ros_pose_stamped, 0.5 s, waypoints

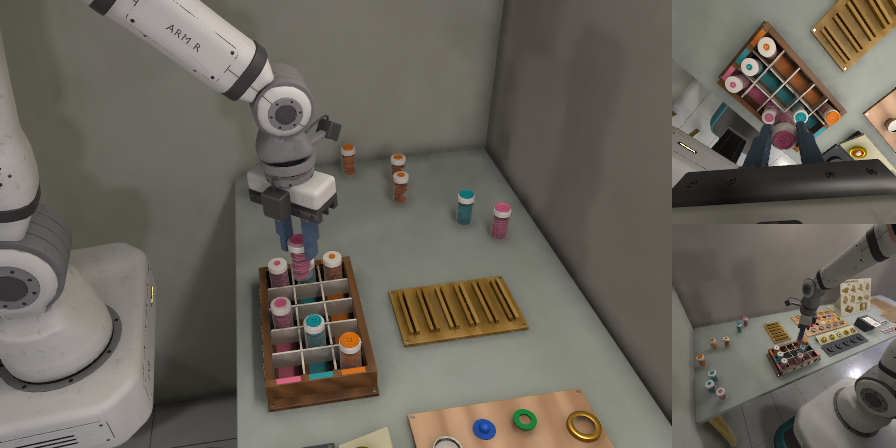R 410 9 177, 1 0 -100, 72 -70 1, 30. Base. Camera 347 -622 704, 14 78 -61, 97 -22 -5
pose: {position: {x: 0.4098, y: 0.0094, z: 0.1773}, orientation: {x: 0.921, y: 0.389, z: 0.007, w: 0.002}}
gripper: {position: 0.0300}
base: {forward: 0.0000, left: 0.0000, turn_left: 0.000}

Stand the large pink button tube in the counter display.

pose: {position: {x: 0.3695, y: -0.0289, z: 0.1054}, orientation: {x: 0.938, y: 0.348, z: 0.002, w: 0.003}}
gripper: {position: 0.0252}
